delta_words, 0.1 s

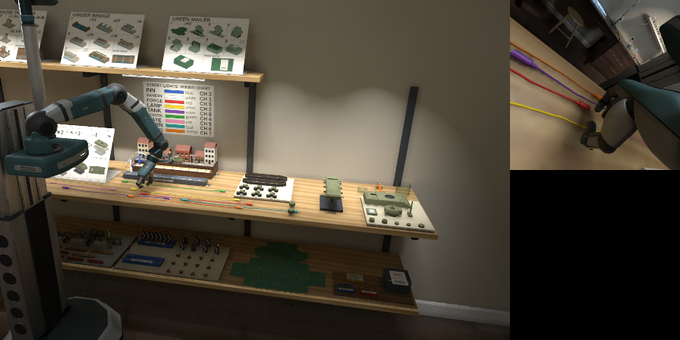R -534 794 1832, -15 99 8, -50 0 -87, 12, tips 18 28 106, 17 66 107, 6 44 74. Base. Camera 822, 1 35 94, 100 -4 0

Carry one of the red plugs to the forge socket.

R left 1 down 2 near 10 tipaway 2 ccw 5 tipleft 5 open 1t500500500i499500500m500500500
